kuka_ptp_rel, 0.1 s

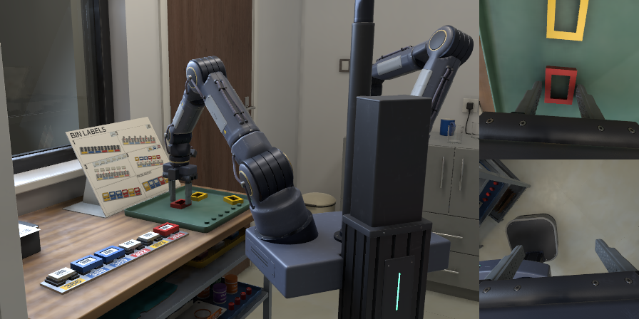R joints -14 -4 -15 111 -22 74 6, 337 -290 223, 0 0 -100, 0 -100 0, 110. L joints 0 42 -17 86 -11 49 -56, 522 316 29, 0 0 -100, -77 -64 0, 53. Torso joints 487. Base. Camera -1039 677 523, 92 -34 -22, -34 -94 0

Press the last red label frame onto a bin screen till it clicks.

L: PTP_REL {A1 0.18, A2 0.27, A3 0.01, A4 -0.04, A5 0.01, A6 -0.14, A7 -0.07}
L: GRIP(33.7)
